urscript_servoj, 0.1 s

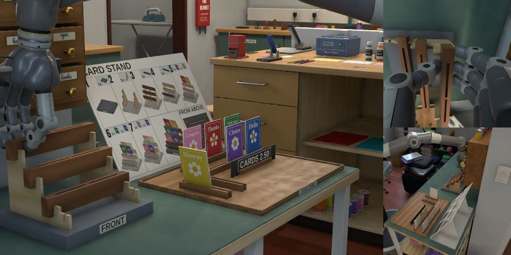R joints -19 65 0 37 -26 80 17, 825 255 172, 17 1 -99, 93 -33 16, 14, tips 0 -20 175, 30 18 177, 0 18 178, -30 18 178. Torso joints 761. Base. Camera 173 1230 448, 30 -93 -22, -95 -31 0
servoj([-0.3368, 1.1387, 0.0063, 0.6522, -0.4613, 1.4036, 0.2911])
rq_move(231)
set_thumb([0.000, -0.020, 0.175])
set_index([0.030, 0.018, 0.177])
set_middle([0.000, 0.018, 0.178])
set_ring([-0.030, 0.018, 0.178])
set_torso([0.761])
set_base([0.000, 0.000, 0.0000])

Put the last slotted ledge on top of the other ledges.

servoj([-0.3372, 1.1434, 0.0054, 0.6456, -0.4626, 1.4060, 0.2894])
rq_move(241)
set_thumb([0.000, -0.021, 0.175])
set_index([0.030, 0.017, 0.177])
set_middle([0.000, 0.017, 0.178])
set_ring([-0.030, 0.017, 0.178])
set_base([0.000, 0.000, -0.0001])
